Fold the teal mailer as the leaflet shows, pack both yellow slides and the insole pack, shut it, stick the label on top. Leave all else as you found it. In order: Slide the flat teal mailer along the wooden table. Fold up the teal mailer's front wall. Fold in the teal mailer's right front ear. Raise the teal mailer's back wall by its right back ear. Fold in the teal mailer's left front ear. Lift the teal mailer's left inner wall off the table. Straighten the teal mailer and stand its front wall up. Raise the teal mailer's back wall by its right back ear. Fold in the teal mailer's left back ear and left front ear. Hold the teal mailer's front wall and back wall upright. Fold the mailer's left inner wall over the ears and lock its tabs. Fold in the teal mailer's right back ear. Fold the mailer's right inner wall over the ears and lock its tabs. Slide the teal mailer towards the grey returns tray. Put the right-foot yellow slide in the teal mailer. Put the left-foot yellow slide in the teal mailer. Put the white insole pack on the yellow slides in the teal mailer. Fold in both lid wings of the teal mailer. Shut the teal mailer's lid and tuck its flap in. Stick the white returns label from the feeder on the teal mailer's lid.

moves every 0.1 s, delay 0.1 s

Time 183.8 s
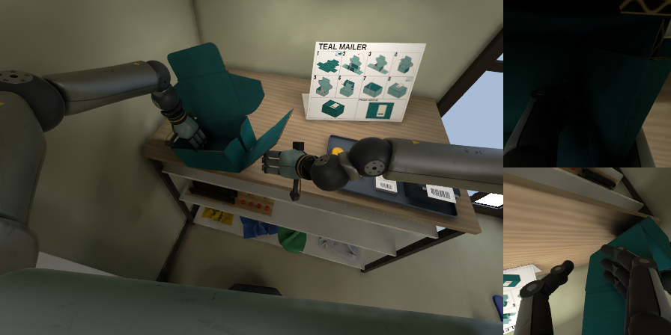C555 R516626356464566566407474476042t500469645i523530647m500530647r477533646e618564296 L444656388518598500412516545004t500512643i523489644m500491644r477492643e405555325 E506554

R480494512489513508500t500495500i500505500m500505500r500506500e469494525
R482495511489512509500t500492500i500508500m500508500r500509500e473494519
R485495511489512509500t500492500i500508500m500508500r500510500
R487497510489512508500t500498500i500501500m500501500r500504501
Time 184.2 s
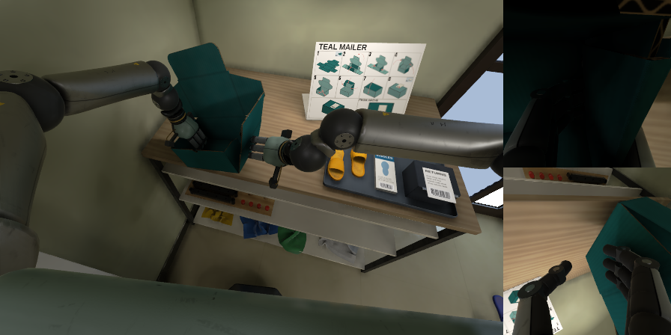C555 R508624361468572562408460499050t500466645i523534647m500534647r477538646e606562306 L444657388518598500412516545004t500512643i523489644m500491644r477492643e405555325 E506554

R488499509488511508500t500497500i500502500m500502500r500504500
R487501509488509509500t500495500i500504500m500504500r500506500 L502508496
R486507508489507508500t500491500i500511500m500508500r500507500
R486514507489506507500i500512500r500502500
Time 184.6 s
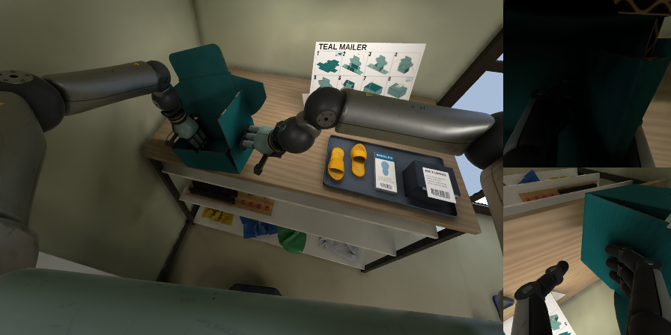C555 R502624365468578554416451521059t500461645i523536646m500538647r477544646e599562311 L444657388518598500412516545004t500512643i523489644m500491644r477492643e405555325 E506554

R485517507491504505500i500515501m500505500
R484522507491502503500i500519501m500507500r500498500
R482526509492499501500t500499500i500523502m500510501r500500501
R481527510493498499500i500527501m500513501
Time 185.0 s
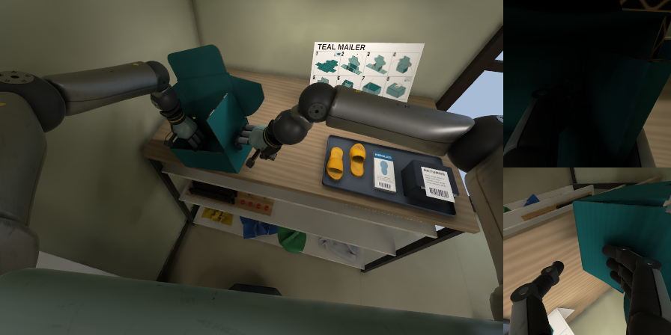C554 R498629368463582545422447533065t500454645i523530644m500537645r477543646e595566313 L442657390517599501412515545004t500515644i523491643m500493643r477494643e404555326 E506554

R481523507i500533501m500516502r500505501 Lm500504499r500502500
Ri500537501m500518503r500508502
Ri500540500m500520503r500510502
Ri500543499m500522503r500511502
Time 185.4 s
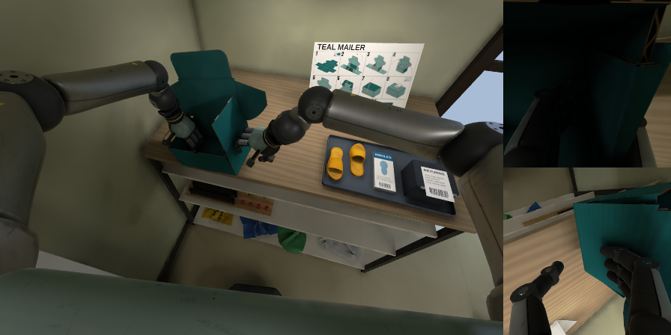C554 R497633369461583540422447533063t500454645i523528644m500534644r477539646e594569313 L440656390515599502411513544005t500519644i523494643m500496642r477497642e404555326 E506554

Ri500545498m500524502r500511501
Ri500548497m500526502r500512501
Ri500550495m500527501r500512500
Ri500550494m500527500r500511500
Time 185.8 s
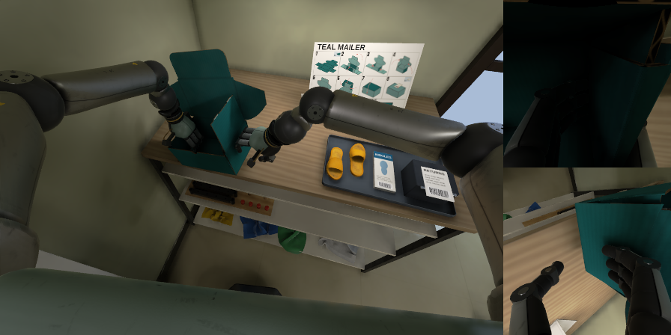C554 R498633369460582540422446533067t500454645i523532645m500538645r477542647e594569312 L440656391515599502411513544005t500520644i523495643m500497642r477497642e404555326 E506554

R481511505i500549493m500527500r500510500
R498501501500500500500t500502500i500546494m500523501r500506501 L498501501500500500500
Rr500504501
Ri500534493r500495500
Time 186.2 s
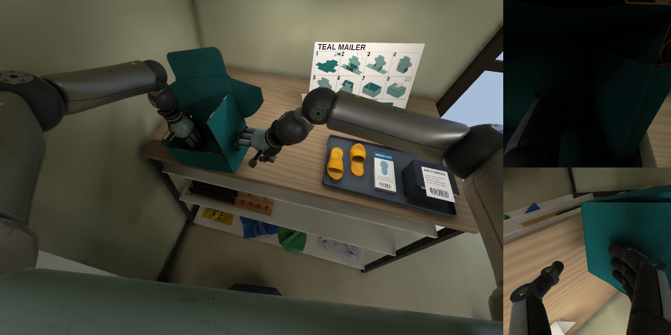C554 R499632368457581540423444531080t500454645i523547646m500551647r477550647e598569310 L439656391515599502411513544004t500517644i523493643m500495643r477497643e404555326 E506554

Ri500524494m500494500r500492499 Lr500502499
Rt500501500i500520496m500491500r500492499
Ri500517497m500487500
Ri500515498m500488500
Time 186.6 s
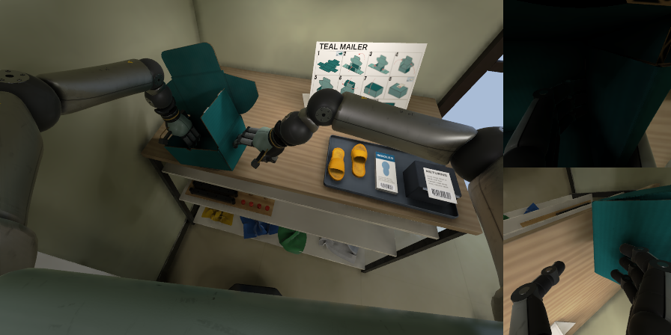C555 R500633367458581540423444532082t500456645i523556645m500556647r477544647e599569309 L438656391516599502411514544004t500516644i523492643m500494643r477496643e404555324 E506554

Ri500513499m500491499
Ri500511500
Ri500511500
Ri500510500m500499500
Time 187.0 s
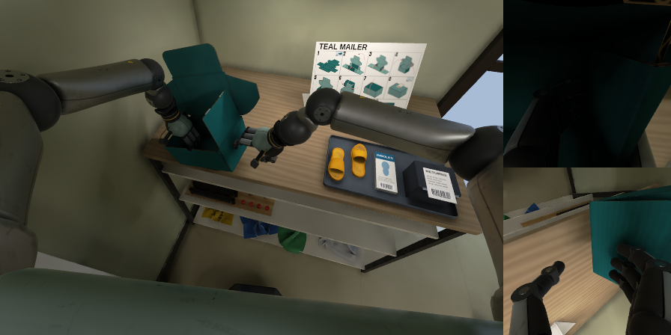C555 R499633367458582540423445532071t500455645i523551646m500544646r477542646e598569309 L438656391516599502411513544004t500516644i523492643m500494643r477496643e404554324 E506554

Ri500510500
Ri500510500
Ri500511501
Ri500512501
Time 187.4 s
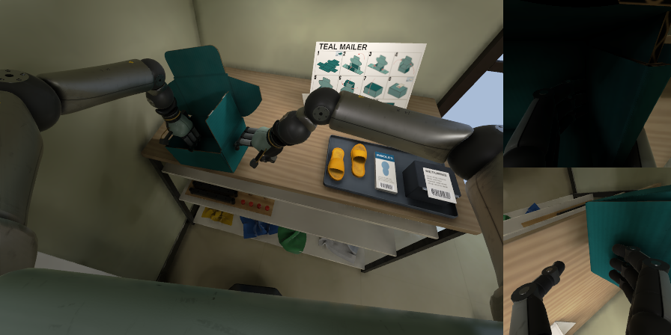C555 R499633367459582540423445532070t500455645i523545646m500543646r477542646e598569310 L438656390515599502411512544004t500516644i523492643m500494643r477496643e404554324 E506554

Ri500512501
hold
hold
hold
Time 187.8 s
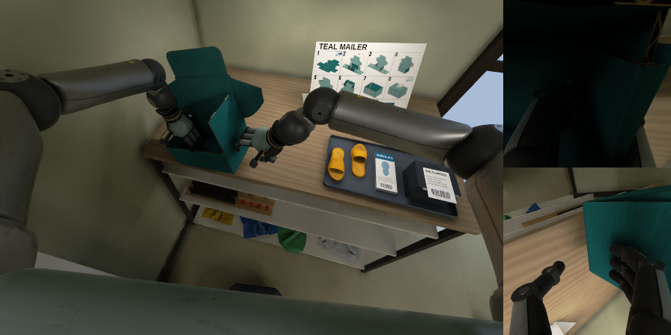C555 R499633368459582540422446532070t500456645i523541647m500543646r477542646e597569310 L438656390515599502411512544004t500516644i523492643m500494643r477496643e404554324 E506554

Ri500516500
Ri500517500
R499500500t500498500i500520499m500502500r500502500
R504499497501501499500i500521499r500503500
R509498495i500521499
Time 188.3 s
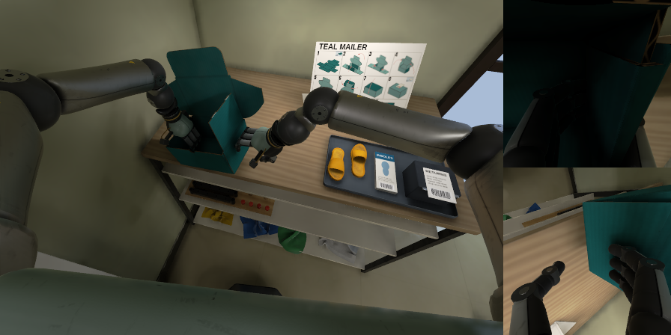C555 R499633367459582540422446532070t500455645i523541647m500543646r477542646e597568310 L439656390515599502411512544004t500516644i523492643m500494643r477496643e404554324 E506554

R512498494501502500500 Li500505498r500503499
R514498493 Li500506498
R514498493502501499500i500507499 L503500497501500501500t500479490i500508498m500507498
R514497493i500501499 L501500497501500503500m500507497r500506497
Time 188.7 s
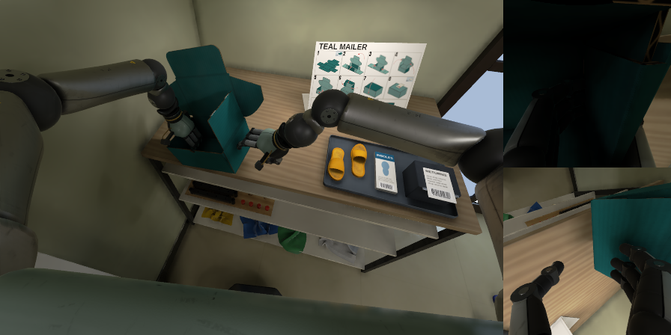C555 R504632365460582541423446533073t500454645i523558647m500544646r477545646e602568307 L440656390515599502411513544004t500514644i523490644m500492644r477494644e404554324 E506554

R514497493i500498499 L501499497502500506500
R514495493501501500500i500494500 L501498498503499508500t500481491i500509496m500509496r500508496
R515493492i500493500 L502497498504499508500
R516489492i500492500 L502496498504500508500
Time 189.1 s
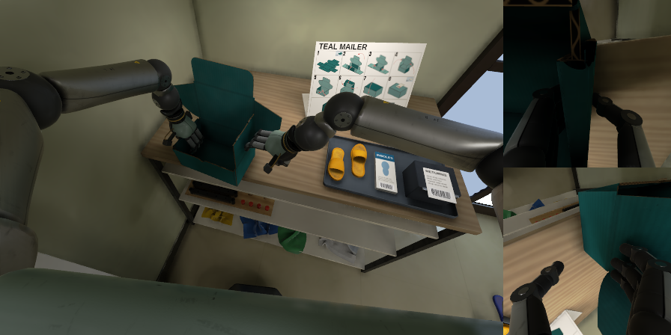C555 R510631363461581543423445533073t500454645i523556646m500544646r477545646e608568303 L440656389508600504410505544004t500512643i523490645m500491645r477492644e405553324 E506554

R515485493i500493500 L501497498504500508500
R512482493i500494500 L501498499503500508500
R508480495e506486498 L501499499503500509500
R504479498 L501499499503500508500
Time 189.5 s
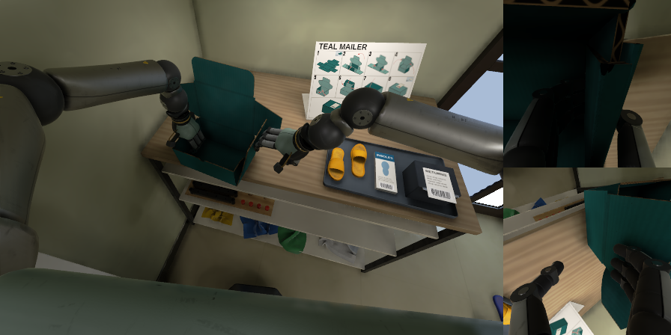C555 R516625360461581544423445533073t500454645i523547646m500544646r477545646e613565300 L440655389496599510411492544004t500513644i523490644m500491644r477492644e407552326 E506554

R501480499 L501501498503500506500
R500484499 L500502498502500504500
R499491499 L500503499501500502500
L500503499
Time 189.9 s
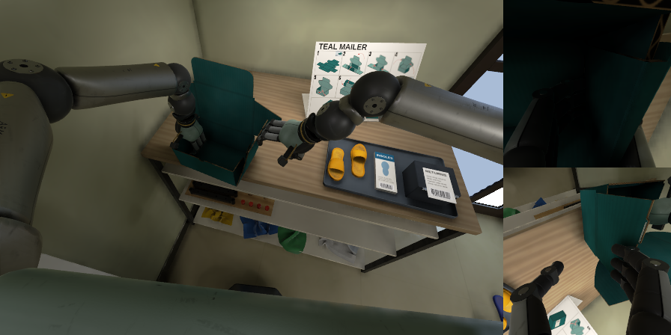C555 R517617360461581544423445533073t500454645i523545646m500544646r477545646e614560300 L440656389487598513412483544004t500513644i523490644m500492644r477493643e410552327 E506554

hold
hold
hold
L500502499501500501500
R499499499 L500503499501500502500
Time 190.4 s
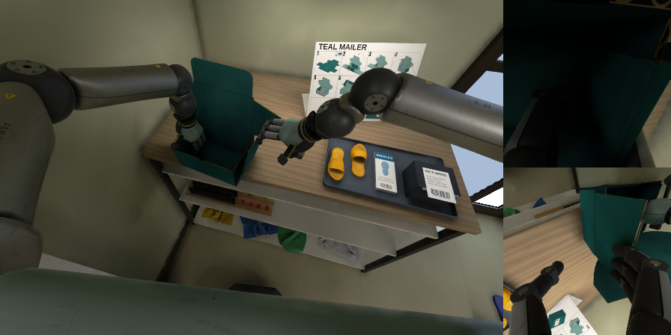C555 R517617360461581543423445533073t500454645i523545646m500544646r477545646e614559301 L440656390486598514412482543004t500514644i523491644m500492644r477493643e410552327 E506554

R492499501 L500504498501500503500
R484500503500501499500 L500505499501500503500
R480501505499502498500
R478501505499501498500
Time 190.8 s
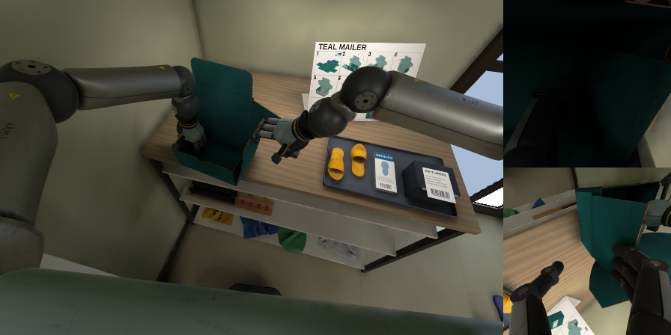C555 R512617361462582544423446534073t500454645i523545646m500544646r477545646e610560304 L440657390484598515412479543004t500514644i523491644m500492644r477493643e411552328 E506554

R478502505499501498500i500501501
R479503506
R480505506500501499500
R481507506501501499500
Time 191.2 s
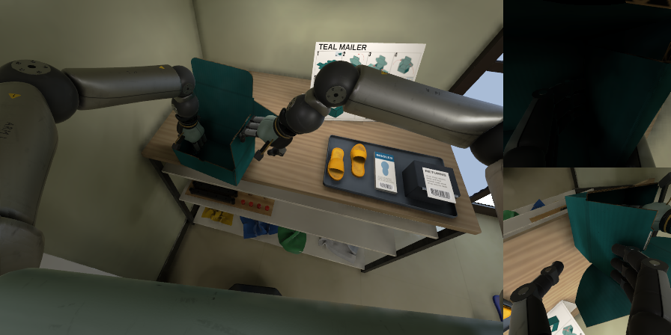C555 R503618364464583543422448535073t500454645i523545647m500544646r477545646e600559310 L440657390484598515412479543004t500514644i523491644m500492644r477493643e412552328 E506554

R481508507e482502509
R482507507e482501508
R489504504
R495501501501500500500i500502500
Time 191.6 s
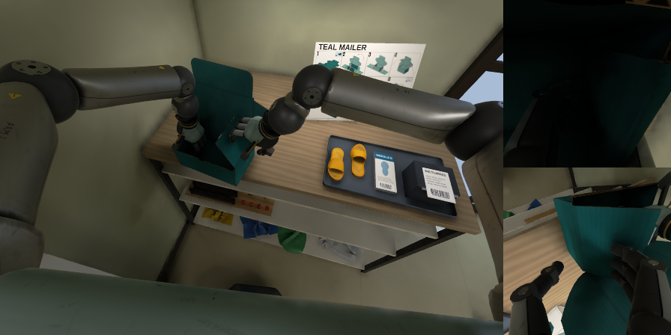C555 R495621366465583544422449536073t500454645i523543647m500544646r477545646e592560314 L440657390484598515412479543004t500514644i523491644m500492644r477493643e412552328 E506554

hold
hold
R494509502501501500500i500504499
R488519505
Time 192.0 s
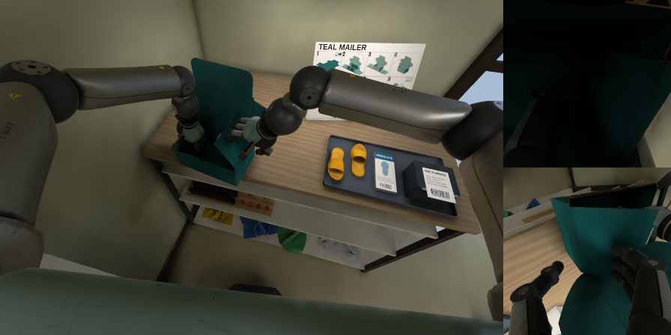C555 R495622367465582545422448535073t500454645i523543647m500544646r477545646e591561315 L440657390484598515412479543004t500514644i523491644m500492644r477493643e412552328 E506554

R487523506500500500500
R488523506499499501500i500501500
R491523506497498500500
R494522506495497499500i500500501
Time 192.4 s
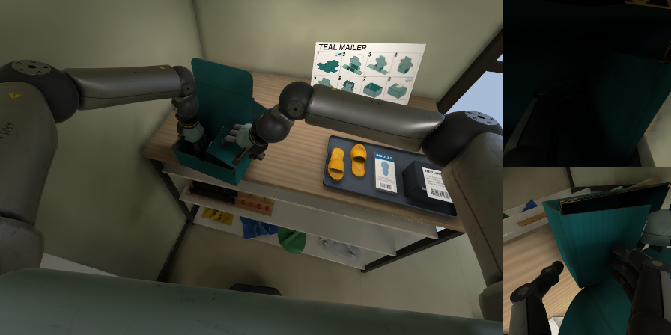C555 R489632369464583543422448535073t500454645i523547646m500544646r477545646e587566315 L440657390484598515412479543004t500514644i523491644m500492644r477493643e412552328 E506554

R497513504
Ri500498501
L500505498
hold
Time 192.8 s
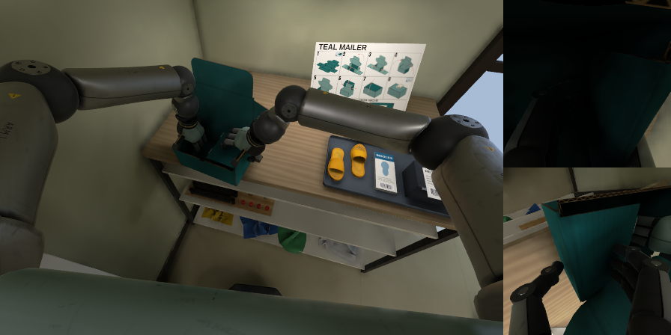C555 R488636370464585539421450536073t500454645i523547647m500544646r477545646e584568316 L440657390484598515412479543004t500514644i523491644m500492644r477493643e412552328 E506554

Ri500497500
hold
R501500500i500496500
R501501500
Ri500496500
hold
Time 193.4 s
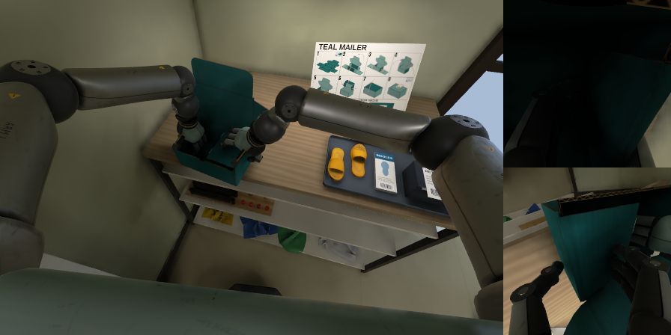C555 R488636371464585540421450536073t500454645i523546647m500544646r477545646e584569316 L440657390484598515412479543004t500514644i523491644m500492644r477493643e412552328 E506554

Ri500496500
hold
R500503500497500497500t500503500i500499500m500496500r500496500
R499508502492499492500t500505500i500501500m500495500r500495500
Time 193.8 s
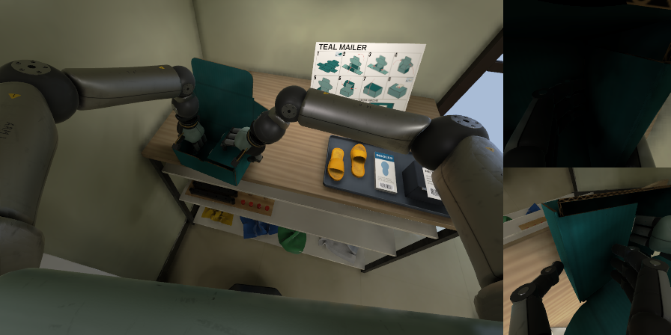C555 R488637371464585539421450536073t500454645i523545647m500544646r477545646e584569316 L440657390484598515412479543004t500514644i523491644m500492644r477493643e412552328 E506554

R498511503489498487500m500495500r500495500
R497512503488498485500t500501500i500499500m500499500r500499500
R498512502489498487500t500504500i500496500m500498500r500499500
R501513500491499489500m500499500r500499500
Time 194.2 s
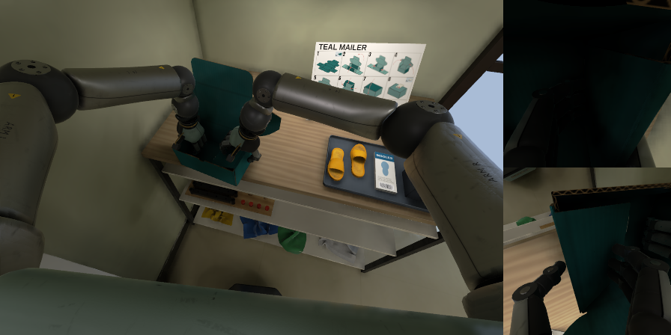C555 R488642371479595524413471540066t500457645i523546647m500541646r477541646e569564320 L440657390484598515412479543004t500514644i523491644m500492644r477493643e412552328 E506554

R503514499493499490500t500506499i500495500m500497500r500497500
R503515499493499490500i500495500m500496500r500496500
R503514499494500492500t500505499m500495500r500496500
R503512499496500493500t500504500i500496500m500495500r500496500
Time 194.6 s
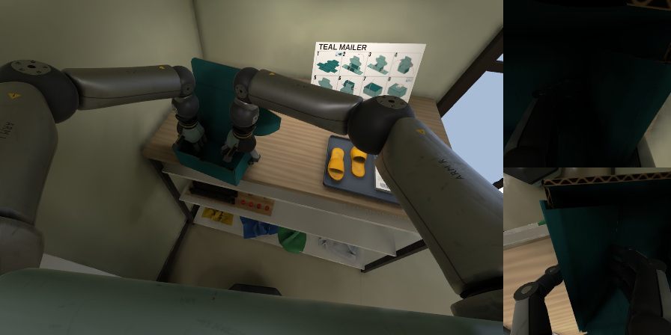C555 R488648371493599512409488541059t500462644i523541646m500538646r477538646e553563321 L440657390484598515412479543004t500514644i523491644m500492644r477493643e412552328 E506554

R504511498497500494500t500504500i500496500m500495500r500496500
R504511498497500495500t500504500i500496500r500496500
R504510499498500496500t500504500i500496500m500495500r500496500
R504508499499500497500t500504500i500496500r500496500
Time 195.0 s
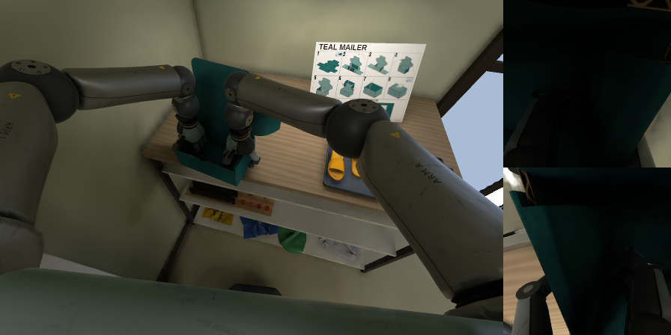C555 R490653370501600507409498541051t500466644i523536646m500535646r477534647e544563319 L441657390484598515412479543004t500514644i523491644m500492644r477493643e412552328 E506554

R503506498499500499500t500504500i500496500m500495500r500496500
R503503498501500502500t500504500i500496500r500496500
R503500498502500504500t500505500i500496500m500495500r500496500
R504499498502500505500t500506499i500496499m500494499r500495499
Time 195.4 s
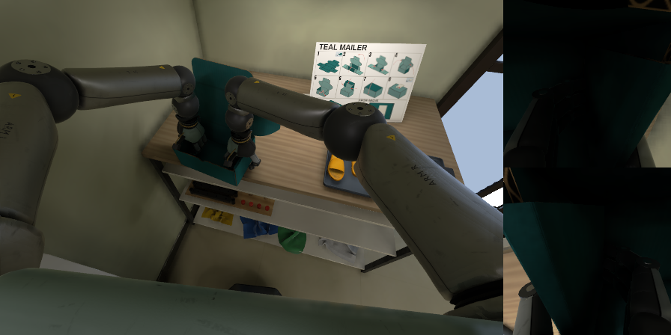C555 R491655370501600508409498541043t500470644i523532647m500531646r477531647e543565319 L441657390484598515412479543004t500514644i523491644m500492644r477493643e412552328 E506554

R503499498502500505500t500506499i500495499m500493499r500494499
R503499498502500505500t500507498i500495499m500493499r500494499
R502499498502500505500t500507499i500495500m500493500r500494500e518500501
R502499498502500505500t500507498i500495499m500493499r500494499
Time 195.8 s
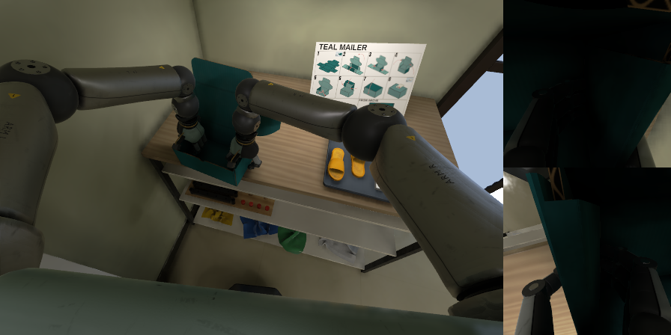C555 R491655370493599511409490541032t500477643i523528646m500526646r477526646e552566320 L441657390484598515412479543004t500514644i523491644m500492644r477493643e412552328 E506554

R503499498502500505500t500506499i500494500m500493499r500493499
R503499497502500505500t500507498i500494499m500492498r500493498
R503498498502500505500t500507498i500494499m500491498r500492498
R504498498502500505500t500508498i500493499m500490498r500491498
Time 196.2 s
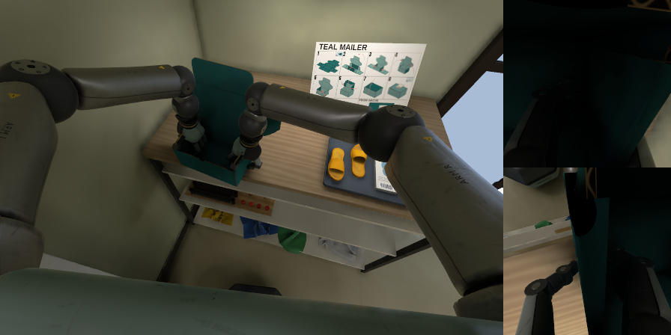C555 R492655369487598514410482540027t500480643i523525646m500525646r477524646e560567320 L441657390484598515412479543004t500514644i523491644m500492644r477493643e412552328 E506554

R503498498502500504500t500509498i500492499r500491498
Rt500510497i500492498m500490498r500491498 Lt500482491
Rt500510497i500492498m500490498r500490498
Rt500511496i500492498m500489497r500490498
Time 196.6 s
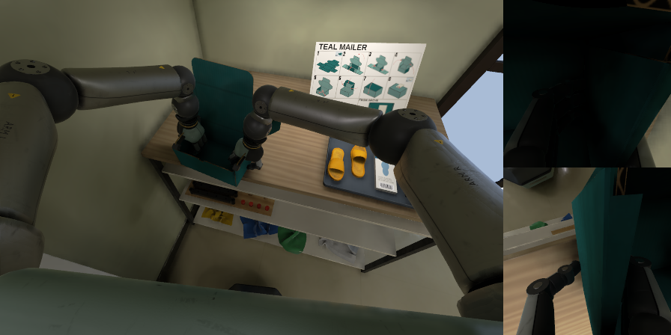C555 R492655369483597516411478540021t500483643i523522646m500521646r477521646e565568319 L441657390484598515412479543004t500514644i523491644m500492644r477493643e412552327 E506554

Rt500512496i500492498
Rt500514495m500490497r500491497
Rt500515494i500493498m500490497r500491497
R500497499t500515494i500493498m500490497r500491497
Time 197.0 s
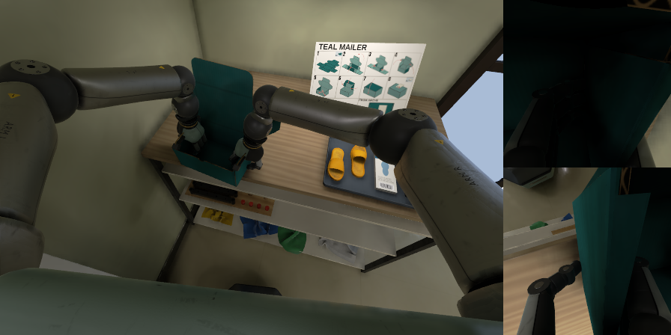C555 R492655369483597516411478540016t500484643i523518645m500518646r477518646e565568319 L441657390484598515412479543004t500514644i523491644m500492644r477493643e412552328 E506554

Rt500516493i500492498m500490497r500491497
Rt500517493m500490497r500491497
Rt500517492i500493498m500490497r500491497
Rt500518492i500493498m500490497r500491498
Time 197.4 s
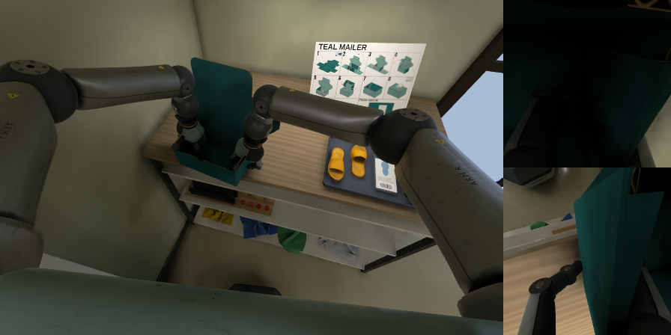C555 R492654369483597516411478540011t500486642i523515645m500514645r477515645e565568319 L440657390484598515412479543004t500514644i523491644m500492644r477493643e411552327 E506554

Rt500518492
Rt500518491
Rt500519492i500495499m500492498r500493498
Rt500519491
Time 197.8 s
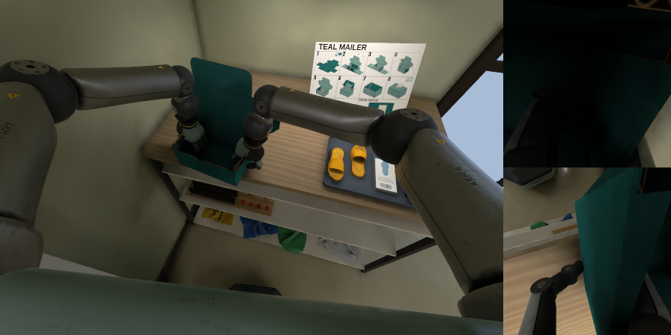C555 R493654369483597516411478540006t500487642i523512644m500512645r477512645e565568319 L440657390484598515412480543004t500514644i523491644m500492644r477493643e411552328 E506554

R497498500499500499500t500512495i500497499m500495498r500496498
R496499501497500493500t500502499i500500499m500500499r500499500
R496500502495500488500t500499500i500501500m500501500r500501500
R495500502494500486500t500499499i500502500m500502500 L499505498501500502500
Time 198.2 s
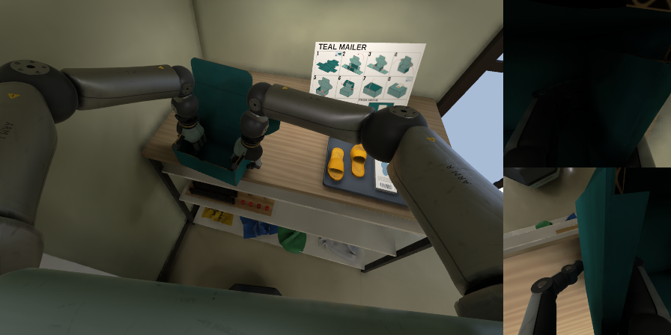C555 R492655369489599512410485541007t500486643i523512644m500511645r477511645e561567320 L440657390484598515412479543004t500514644i523491644m500492644r477493643e411552328 E506554

R496500501495500489500t500503499i500501501m500500501
R498499500499500496500t500513495i500497500m500495499r500495499
R500499499501500502500t500523490i500491498m500490497r500491497
R501499499502500505500i500491497m500491496r500491496
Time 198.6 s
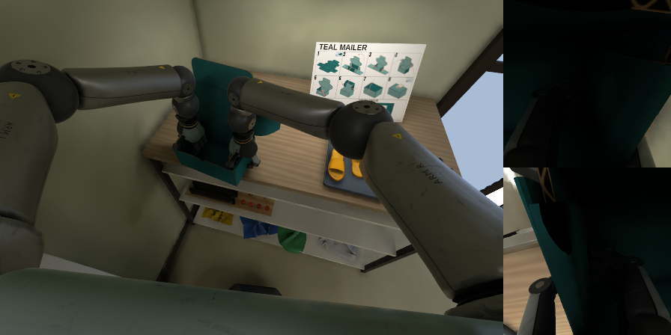C555 R492655369501600508409497541008t500485644i523511645m500510645r477510645e546564319 L441657390484598515412479543004t500514644i523491644m500492644r477493643e412552328 E506554

R500498499503500506500t500521490m500492497r500492497
R499497499503500506500i500494498m500491497r500492497
R499497499502500506500r500491497
R499498498502500506500i500493497m500491496
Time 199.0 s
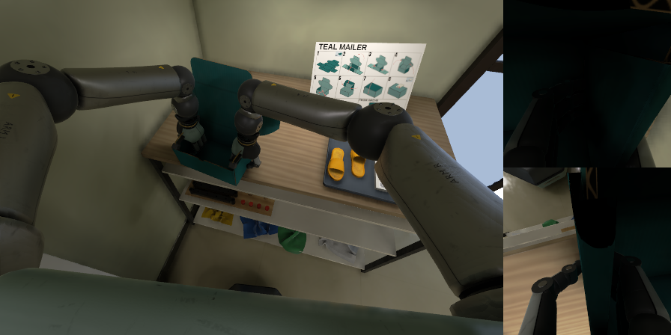C555 R492655369493599511409489541004t500488643i523509645m500509645r477510645e554566320 L440657390484598515412479543004t500514644i523491644m500492644r477493643e411552327 E506554

R499498498503500506500
R499497498503500505500
R499497499502500505500
R499497499
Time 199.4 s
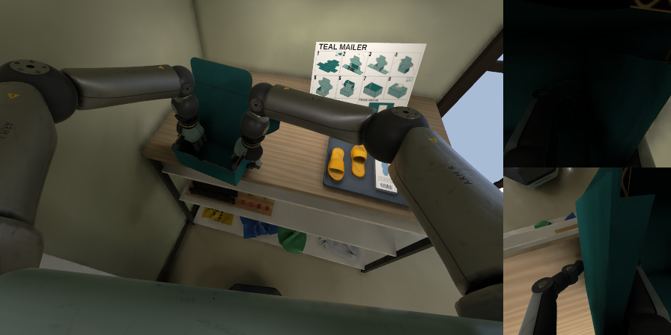C555 R492655369486598515411481540004t500488643i523510645m500510646r477510645e562568319 L440657390484598515412479543004t500514644i523491644m500492644r477493643e411552327 E506554

hold
hold
hold
R499500499
R499503499
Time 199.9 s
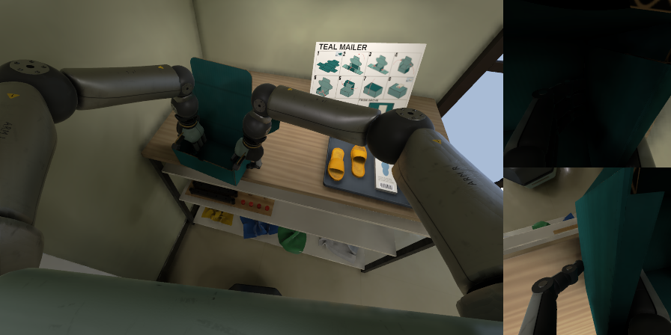C555 R493655369484598515411479540004t500488643i523510645m500510646r477510646e564568319 L440657390484598515412479543004t500514644i523491644m500492644r477493643e411552327 E506554

R499505499t500518491m500490495r500489495
R498507499
R498509499
R499512499
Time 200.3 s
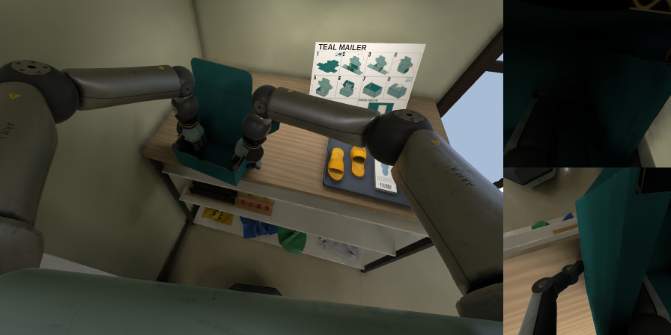C555 R492655370484598515411479540003t500489643i523510645m500510645r477510645e564569320 L440657390484598515412479543004t500514644i523491644m500492644r477493643e412552328 E506554

R499514499t500518491m500491496r500491496
R498515499
R498515499
R498516499
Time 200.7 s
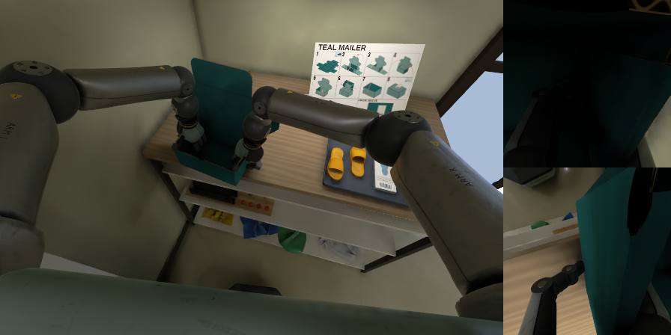C554 R492656370484597516411479540003t500489641i523510644m500510645r477510645e564569320 L440657391484598515412479543004t500514644i523491644m500492644r477493643e412553329 E506554

hold
hold
R499505500t500515494i500493498m500492497r500492497
R499509499t500506498i500497499m500497499r500497499 L501505498
R499509499t500500499i500499500m500499500r500499500
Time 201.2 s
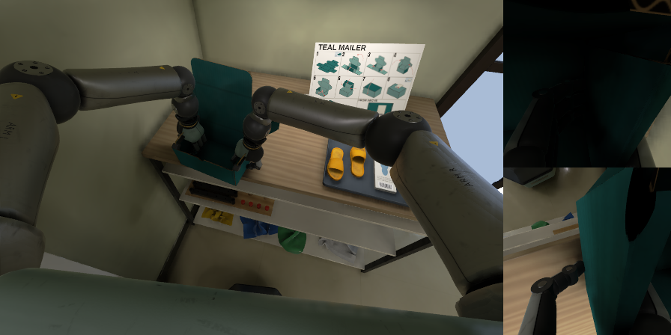C554 R493656370484598515411479540003t500489641i523510645m500510645r477511645e563569320 L440657391484598515412479543004t500514644i523491643m500492644r477493643e412553329 E506554

R499506499t500499500i500501500m500501500r500501500
R500500499500500500500
R500491499500500499500t500500501i500501500m500501500r500501500
R500477499500500497500t500499500i500503500m500502500r500502500
